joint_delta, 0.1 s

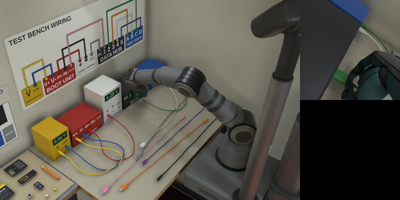R joints -32 44 -37 84 -10 54 111, 571 -41 33, 23 7 -97, -10 -99 -10, 0, tips 13 34 90, 16 45 91, 6 37 53. Torso joints 502. Base. Camera -228 942 995, 48 -64 -61, -79 -61 2

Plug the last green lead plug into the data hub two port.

R509516505470507513499500t506520484i505480484m500500500 B500500500
